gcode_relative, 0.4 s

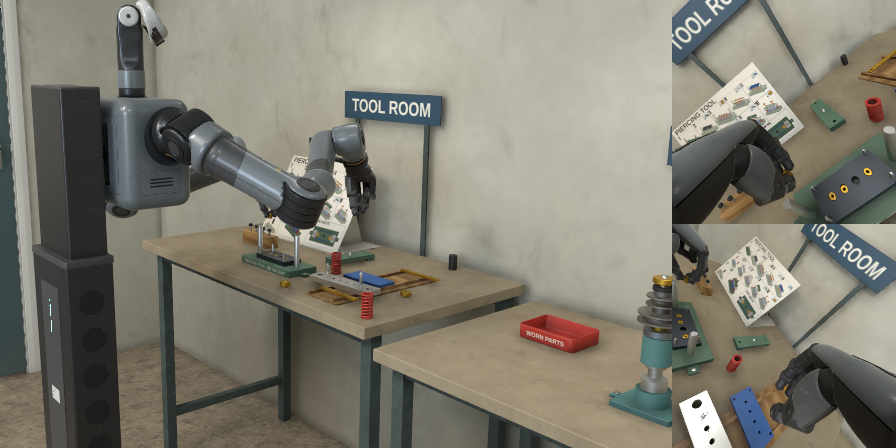R 576 -208 1016, 1 -1 -100, 88 48 0, 18, tips 17 29 124, 25 64 125, 6 64 124, -13 40 67. L 544 149 953, 6 0 -100, -100 0 -6, 4, tips 17 -36 123, 24 -57 125, 6 -56 124, -14 -43 56. Base. Camera -763 -1735 1393, 63 75 -20, 77 -64 1

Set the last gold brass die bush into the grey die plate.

T1 G91 G1 X0.0 Y0.0 Z0.0 A0.0 B0.0 C0.0 S18.2
T2 G91 G1 X-11.0 Y-63.7 Z-46.7 A0.0 B0.0 C0.0 S0.0
